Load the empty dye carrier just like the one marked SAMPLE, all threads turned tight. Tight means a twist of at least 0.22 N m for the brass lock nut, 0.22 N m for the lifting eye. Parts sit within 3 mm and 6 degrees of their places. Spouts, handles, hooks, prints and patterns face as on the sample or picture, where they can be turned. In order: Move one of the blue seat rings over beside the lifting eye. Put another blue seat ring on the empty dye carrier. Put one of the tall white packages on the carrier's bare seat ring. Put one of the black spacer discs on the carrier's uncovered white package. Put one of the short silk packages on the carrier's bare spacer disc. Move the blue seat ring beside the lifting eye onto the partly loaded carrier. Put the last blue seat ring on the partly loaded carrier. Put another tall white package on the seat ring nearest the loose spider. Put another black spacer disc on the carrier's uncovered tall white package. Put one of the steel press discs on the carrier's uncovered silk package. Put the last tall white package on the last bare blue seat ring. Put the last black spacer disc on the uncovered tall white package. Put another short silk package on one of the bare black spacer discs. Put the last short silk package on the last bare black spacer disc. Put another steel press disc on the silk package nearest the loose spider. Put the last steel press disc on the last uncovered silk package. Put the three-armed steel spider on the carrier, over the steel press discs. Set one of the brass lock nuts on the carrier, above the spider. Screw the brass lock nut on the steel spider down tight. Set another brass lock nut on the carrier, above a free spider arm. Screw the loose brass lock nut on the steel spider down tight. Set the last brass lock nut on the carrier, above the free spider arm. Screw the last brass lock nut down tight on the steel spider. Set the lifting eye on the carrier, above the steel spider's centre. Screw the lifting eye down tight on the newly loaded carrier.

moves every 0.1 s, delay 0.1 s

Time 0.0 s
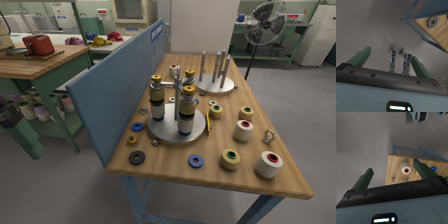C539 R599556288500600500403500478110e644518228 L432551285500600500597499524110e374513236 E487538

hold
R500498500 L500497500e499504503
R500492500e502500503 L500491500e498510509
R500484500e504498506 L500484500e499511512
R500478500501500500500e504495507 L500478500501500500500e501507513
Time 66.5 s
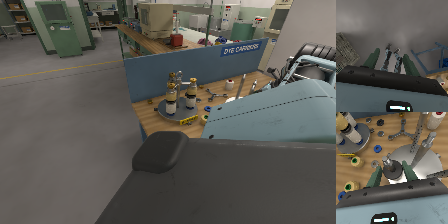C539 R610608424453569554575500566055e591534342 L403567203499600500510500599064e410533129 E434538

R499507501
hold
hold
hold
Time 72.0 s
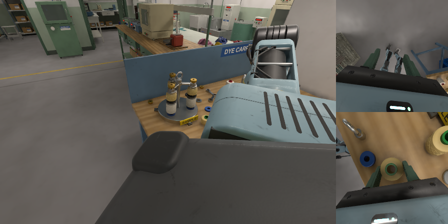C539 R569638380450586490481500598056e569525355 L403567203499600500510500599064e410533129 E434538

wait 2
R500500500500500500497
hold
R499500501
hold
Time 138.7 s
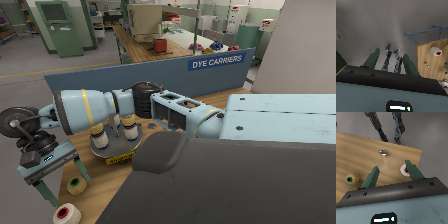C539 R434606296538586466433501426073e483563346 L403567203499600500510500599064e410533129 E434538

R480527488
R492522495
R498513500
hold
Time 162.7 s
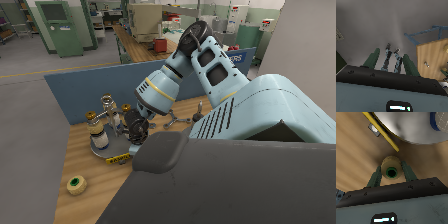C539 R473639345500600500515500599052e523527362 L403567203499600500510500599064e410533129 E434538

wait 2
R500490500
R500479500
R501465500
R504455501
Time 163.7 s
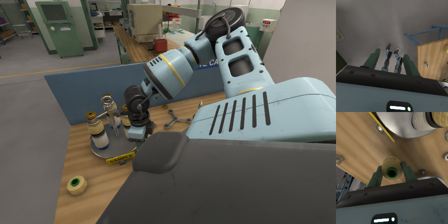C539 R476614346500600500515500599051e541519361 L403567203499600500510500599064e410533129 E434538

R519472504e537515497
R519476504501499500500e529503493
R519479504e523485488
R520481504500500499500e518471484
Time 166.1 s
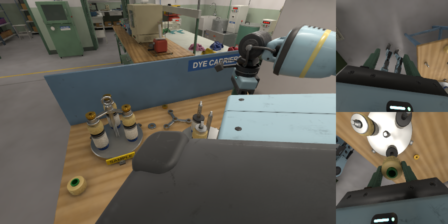C539 R563582365500600500515500599051e612528306 L403567203499600500510500599064e410533128 E434538

hold
hold
R499506500500500500496
R499512499500500500509
R499515499
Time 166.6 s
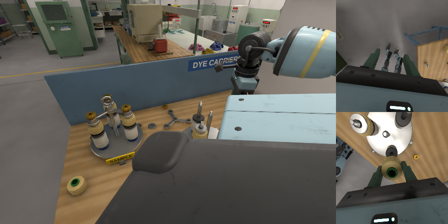C539 R563583365500600500515500599051e612528306 L403567203499600500510500599064e410533129 E434538

R500514500
R500512500e501507501
R500511500
R500512500
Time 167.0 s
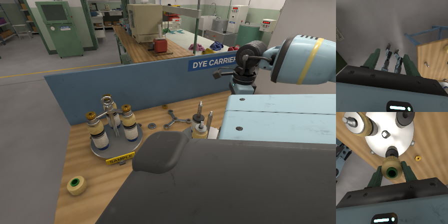C539 R563589365500600500515500599051e612530306 L403567203499600500510500599064e410533129 E434538

R500514500500500500509
R500521500
R500527500
R500528500e500510504
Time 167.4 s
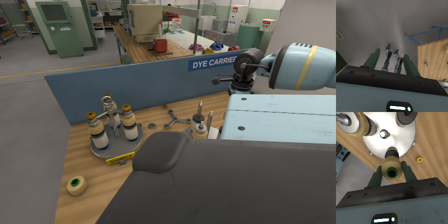C539 R563596365500600500515500599051e613532307 L403567203499600500510500599064e410533129 E434538

R499525500
R499518500
R500511500
R500505500
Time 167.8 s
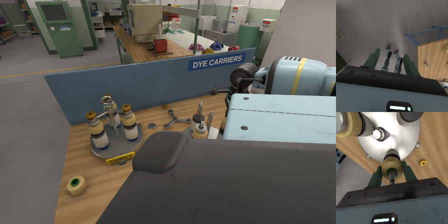C539 R563606365500600500515500599051e612535309 L403567203499600500510500599064e410533128 E434538

hold
hold
R500501500500500500519
hold
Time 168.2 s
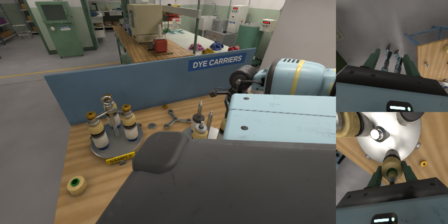C539 R563607365500600500515500599051e612535309 L403567203499600500510500599064e410533129 E434538

hold
hold
hold
hold
R500490500
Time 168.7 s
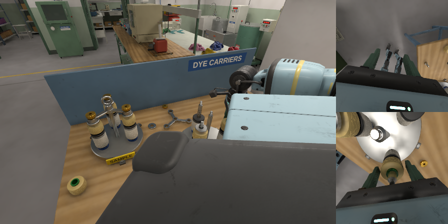C539 R563608365500600500515500599070e612535309 L403567203499600500510500599064e410533129 E434538

R500478500
R497465498e500492495
R493456497500500500503e499491497
R482455494e497489504
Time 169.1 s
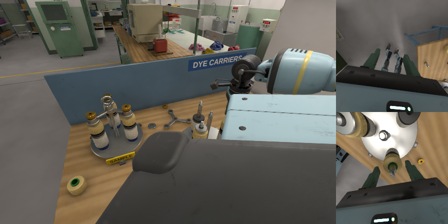C539 R562594364500600500515500599073e612531307 L403567203499600500510500599064e410533129 E434538

R471459490
R460471487
R453483485
R448493483
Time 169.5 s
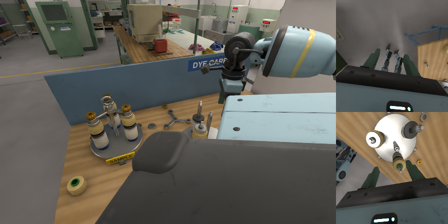C539 R548581360500600501515499599073e610528312 L403567203499600500510500599064e410533129 E434538

R447500483e478500540
R448505483e474504543
R449507483e470506544
R449509483
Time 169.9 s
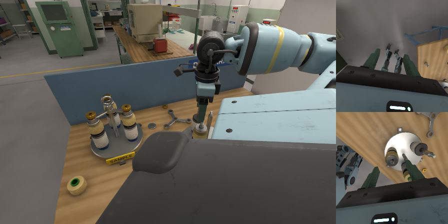C539 R526581353501600500515500599073e601527328 L403567203499600500510500599064e410533129 E434538

R449512484
R449513484
R449514484
R449515484
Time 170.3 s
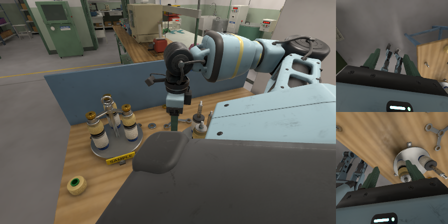C539 R504586346500600500515500599073e583532348 L403567203499600500510500599064e410533129 E434538

R450516484
R450516484
R450517484
R450518483e439534509
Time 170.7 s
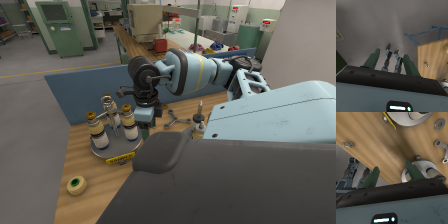C539 R482593339500600500515500599073e557549362 L403567203499600500510500599064e410533129 E434538

R450518483
R450518484500500501500
R451520484
R451519484
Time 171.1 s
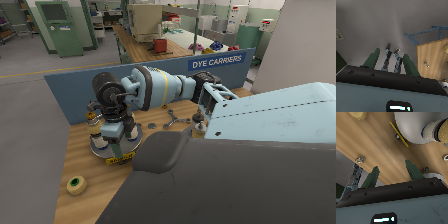C539 R460602332500600500515500599073e531563364 L403567203499600500510500599064e410533129 E434538

R452520484
R452520484
R451521485
R451522485
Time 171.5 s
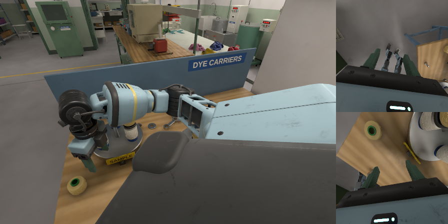C539 R439610325501600500515500599073e510571358 L403567203499600500510500599064e410533129 E434538

R453523485
R458522487
R465520489
R478518494
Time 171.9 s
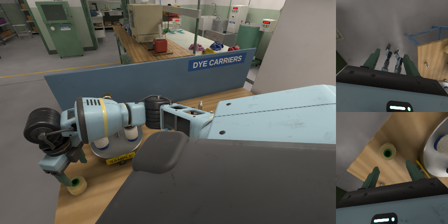C539 R420620319501600500515500599073e492576348 L403567203499600500510500599064e410533129 E434538

R490515498
R497509500
hold
hold
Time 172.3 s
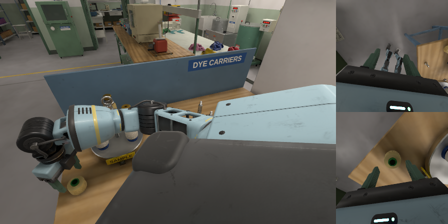C539 R416625318500600500515500599073e488578344 L403567203499600500510500599064e410533129 E434538

R501500501
hold
hold
hold
R500509501500500500497
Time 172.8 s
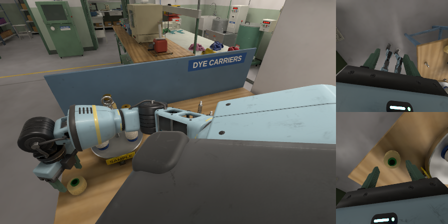C539 R416625318500600500515500599073e488578344 L403567203499600500510500599064e410533129 E434538

R499519502500501500496
R499527501500500500497
R499528501500500500500
R500523500500500500497
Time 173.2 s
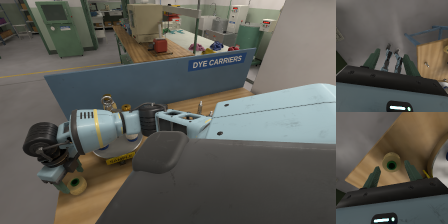C539 R416632319500600500515500599067e489580343 L403567203499600500510500599064e410533129 E434538

R500514500
R500507500500500500497
hold
R500500500500500500497
